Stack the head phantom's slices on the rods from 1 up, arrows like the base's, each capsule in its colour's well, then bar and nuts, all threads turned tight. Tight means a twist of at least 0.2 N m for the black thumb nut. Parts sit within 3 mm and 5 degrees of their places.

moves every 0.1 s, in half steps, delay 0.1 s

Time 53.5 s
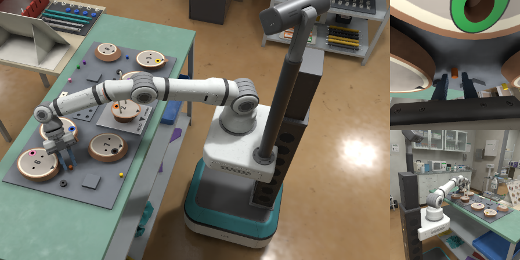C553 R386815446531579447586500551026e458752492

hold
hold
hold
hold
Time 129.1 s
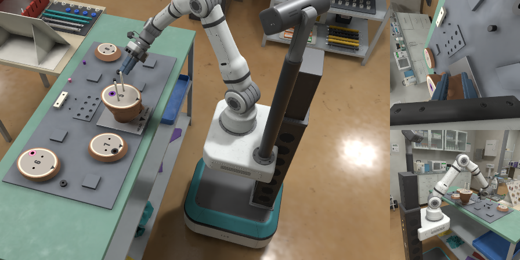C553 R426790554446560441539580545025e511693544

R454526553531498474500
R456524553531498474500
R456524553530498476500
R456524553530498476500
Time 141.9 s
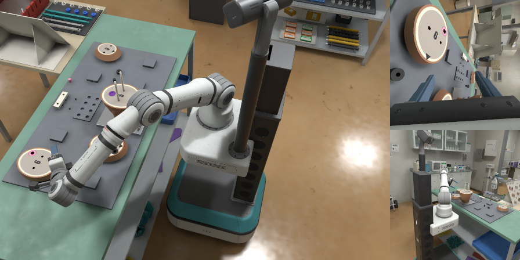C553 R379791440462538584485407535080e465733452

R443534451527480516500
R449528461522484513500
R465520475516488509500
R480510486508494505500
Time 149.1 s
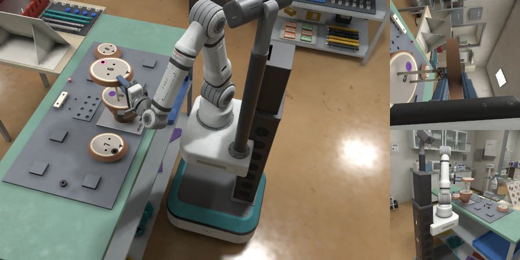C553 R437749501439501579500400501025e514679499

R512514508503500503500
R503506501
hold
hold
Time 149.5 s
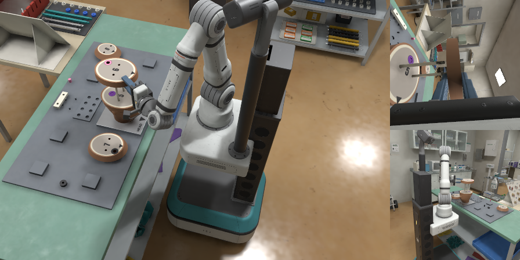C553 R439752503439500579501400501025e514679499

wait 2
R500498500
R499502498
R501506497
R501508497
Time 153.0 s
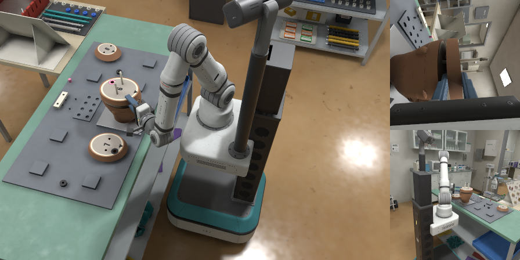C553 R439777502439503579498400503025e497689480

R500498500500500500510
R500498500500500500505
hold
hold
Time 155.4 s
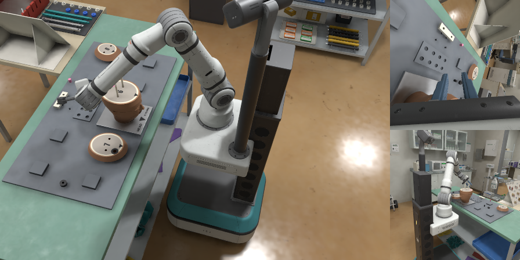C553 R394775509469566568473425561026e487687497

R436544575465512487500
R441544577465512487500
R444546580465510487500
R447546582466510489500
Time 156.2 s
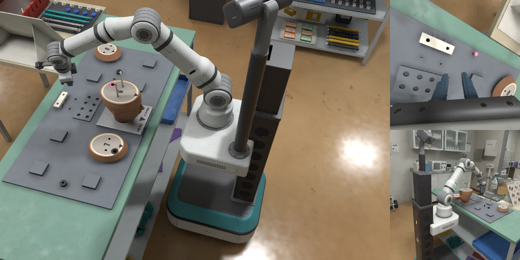C553 R370794543493595529477470593026e462702518

R463546584467512493500
R465544579468510495500
R473536565475508496500
R483524545484506497500
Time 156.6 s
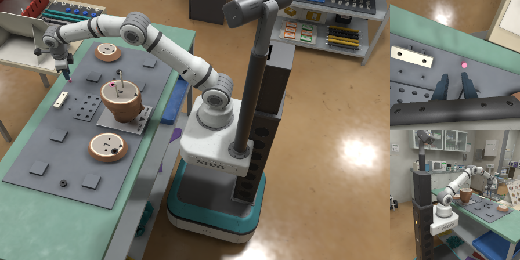C553 R362804561499600506484494599026e450718533

R492512524491504499500
hold
hold
hold
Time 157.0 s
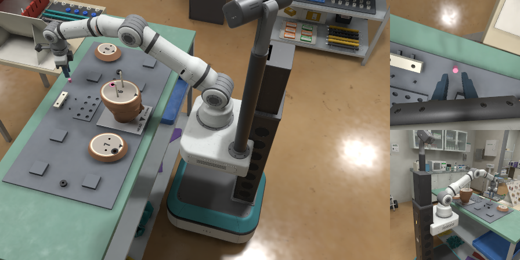C553 R361807566500600500487500599026e447725540

hold
R500510500
R500522500
R499534503500498500500
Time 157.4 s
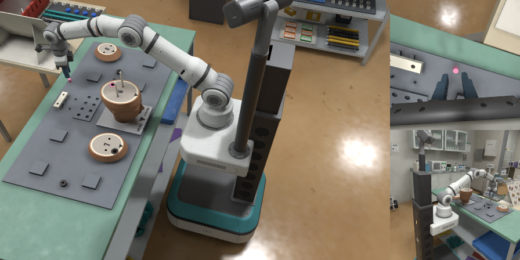C553 R361808566500600500486500599026e447725539

R499534503
R501530502
R502522499
R502512499502500499500
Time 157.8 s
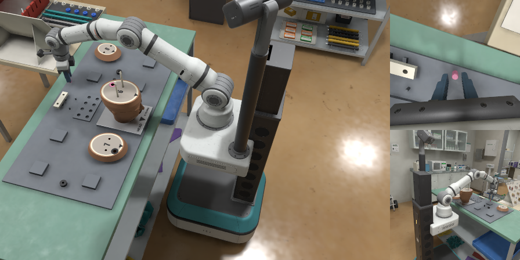C553 R360815566500600500486500599026e445728540

hold
hold
R500498500500500500484
hold
R500500500
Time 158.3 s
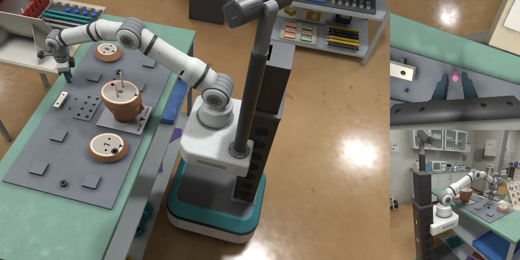C553 R361816566500600501486499599026e445728540

hold
hold
hold
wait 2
R500486500
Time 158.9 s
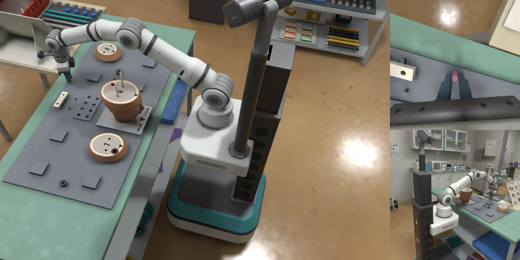C553 R360816566500600501486499599013e445728540

R500468500
R507442495500502500500
R517426489500504500500
R537420473500506500500
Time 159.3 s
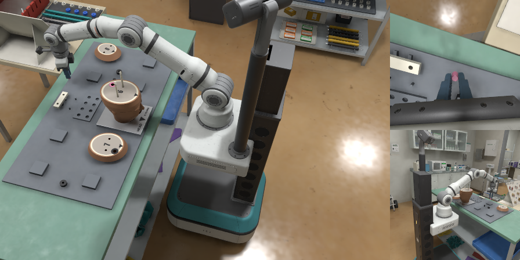C553 R361807565500600501487499599013e446725539

R556424460500510500500
R567428452500514500500
R572432448499514498500
R574436447499514498500
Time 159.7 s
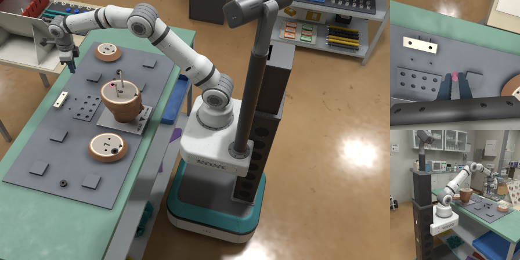C553 R373792557499600501495499600013e458709534

R576440446499514498500
R580444445499514498500
R581448442499516498500
R581452442500516500500
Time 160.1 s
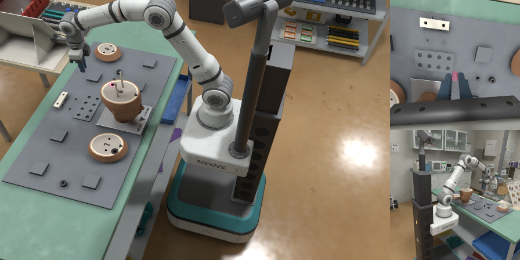C553 R390779545500600501505499600013e474694527

R582458440500516500500
R586464438497516499500
R584470439497516499500
R574480447499514498500
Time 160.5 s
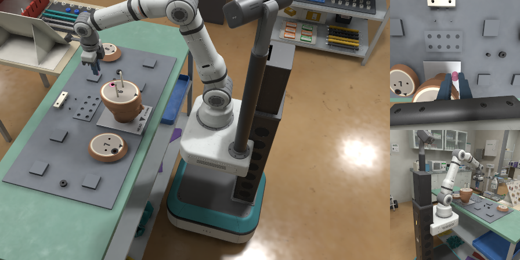C553 R408771532499600500517500598013e493684520

R561490456499512498500
R536504472499508498500
R519512487
R505510496
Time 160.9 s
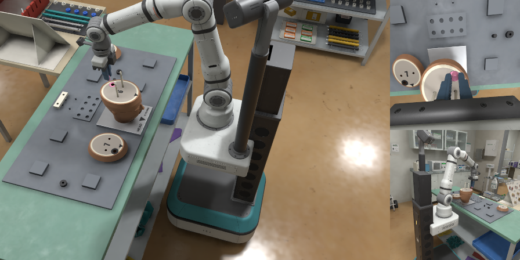C553 R419770524500600500525500597013e505680517

R502504499
hold
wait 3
R506504498
R511510496501502502500
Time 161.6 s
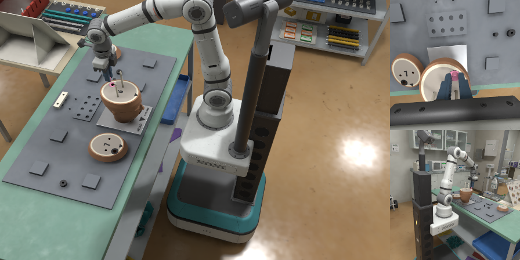C553 R419771524500600500525500597013e505679517

R512514493
R512516493
R508518497
R503518501
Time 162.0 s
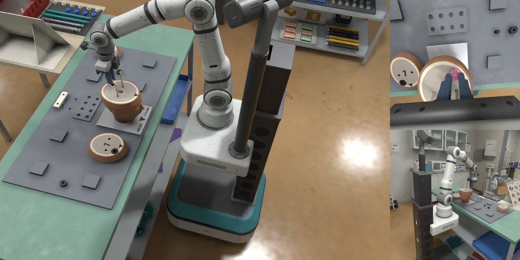C553 R421774522499600500525500597013e507679517

R500516500
R500512500
R500506500
hold
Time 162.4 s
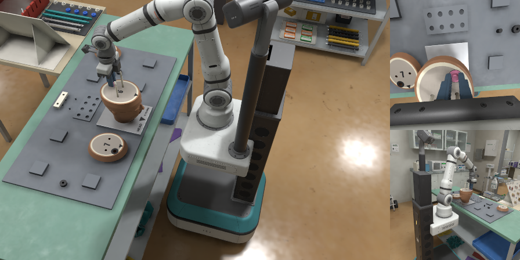C553 R422777522499600500525500597013e506679517

hold
hold
R500500500498500501510
R500500500498500501508
R500500500500500500500
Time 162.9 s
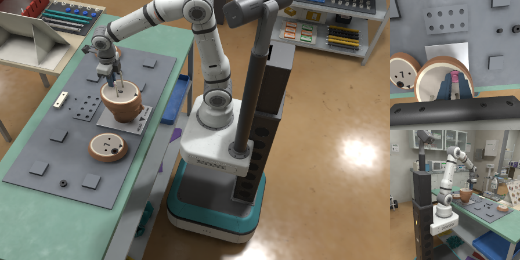C553 R422777522499600500525500597013e506679517

hold
R500492500
R500478500
R499470492502498499540
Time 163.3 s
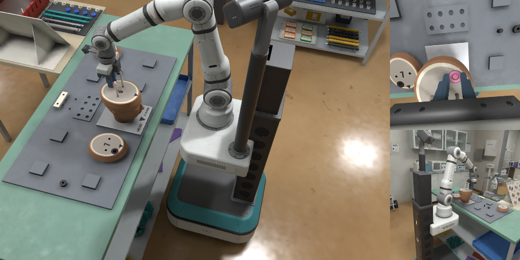C553 R421777522499600500525500597021e506679517

R494472477508498499540
R486478456516494496540
R481486432526490495540
R483492419532488494540
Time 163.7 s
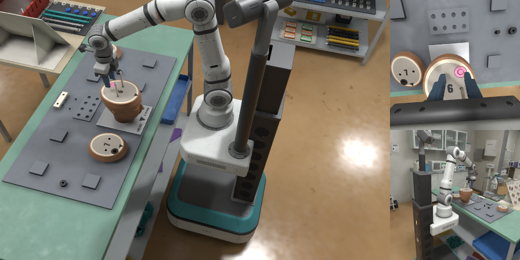C553 R420771517500600506523494597040e506679515

R488496415534486494500
R493496419537486495500
R498498426537486495500
R504500430535486498500
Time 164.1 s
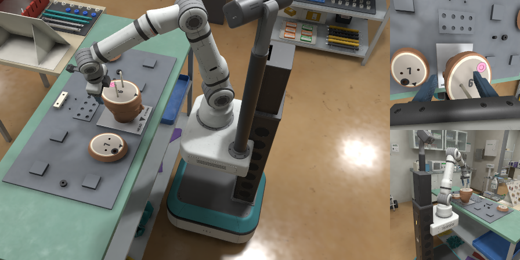C553 R417770500503595531513469594076e499682506

R506502436535488498500
R507506438535488498500
R508512442536486499500
R511516445536486499500
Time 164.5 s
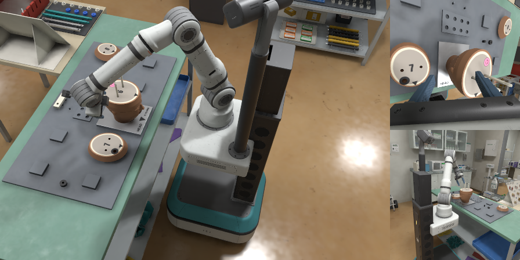C553 R418770486501583556504444583080e492686494

R512518446535486502500
R510524447535486502500
R511530449535486502500
R511536449536486504500
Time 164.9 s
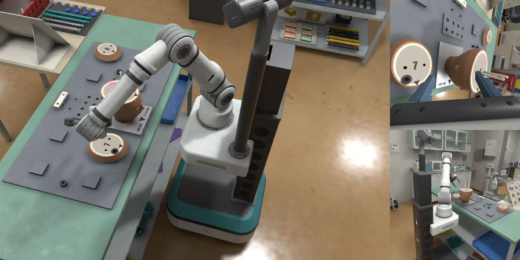C553 R420774474494565575496424565080e487692481

R510542452536486506500
R510548452536486506500
R507554450536488506500
R507560450534488506500
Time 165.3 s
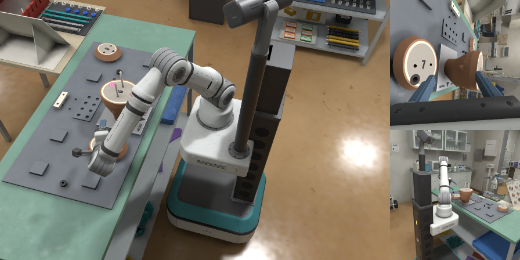C553 R422783463484543589494409542080e483703465

R506564453531488508500
R505556462525490505500
R502540476517492505500
R500522487510496503500
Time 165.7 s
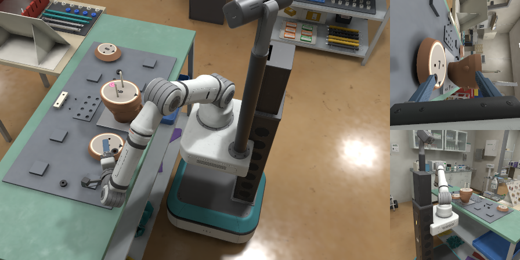C553 R424796453475520595495402519080e479720450

hold
hold
hold
hold
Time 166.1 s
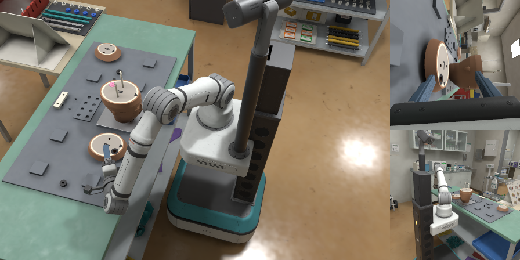C553 R424799451473515595496401515080e479724447

R501508502
R501518502
R500530504
R500536504499500498500
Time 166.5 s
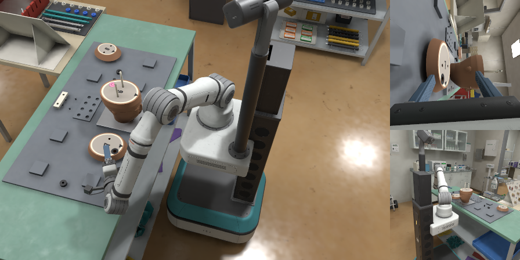C553 R424800451473516595496401515080e478724446

R500532504
R501522504
R500512506
R496504512
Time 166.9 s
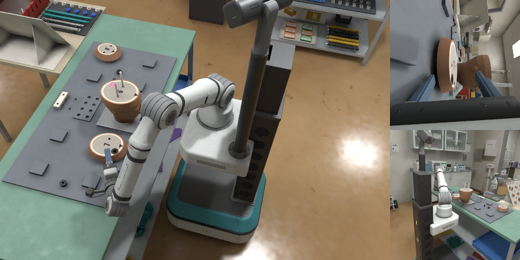C553 R424807452473516595496401515080e477728445

R492500520
R491500527
R492500531
R492500531
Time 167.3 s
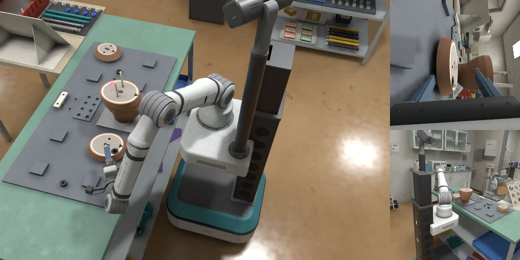C553 R422807456473516595496401515080e476727447

R494500524
R495500517499500498460
R496500512492500496460
R497500510485500495460
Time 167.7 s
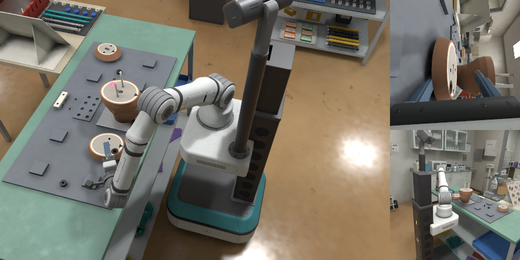C553 R421807461473517595495401516080e474725449

R498504507483500495500
R500506500483500495460
R500508496489500498460
R502508493496500500460
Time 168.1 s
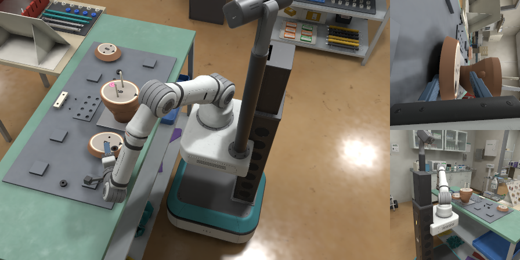C553 R421809462474528592492404527053e475721452

R502506495500500500465
hold
hold
R500500500497500499490
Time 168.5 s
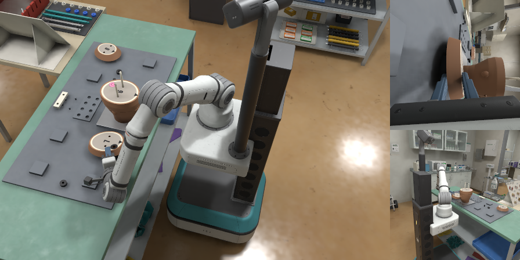C553 R421810461474529592492404528027e475721452

R500500500497500499490
R499498498500500500490
R499488498502500499500
R500474496504500500500
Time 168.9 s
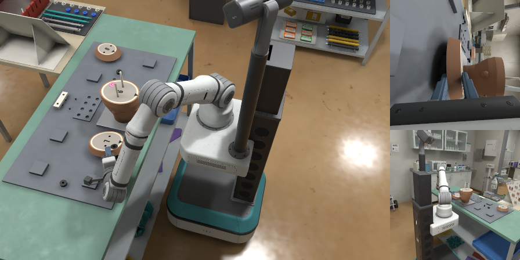C553 R421809461474529592492404528027e475721452

R502452493508500504500
R503438490512500504490
R504442492511500502490
R502458495510500503490
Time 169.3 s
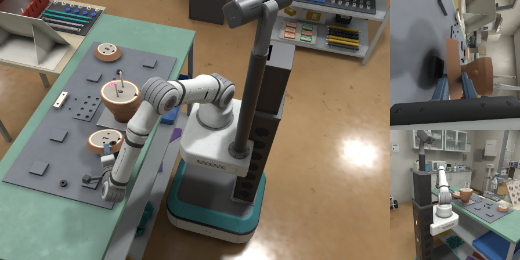C553 R421801460474524593493403523025e477718453

R499478498
R500492500
hold
hold
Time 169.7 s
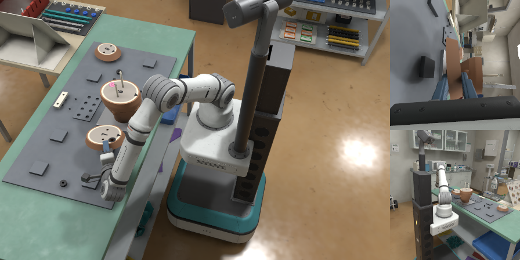C553 R421795459473521594494402520025e478717453

R505504492503500501500
R513510482504500500500
R514506474507500502500
R512496474505502502500
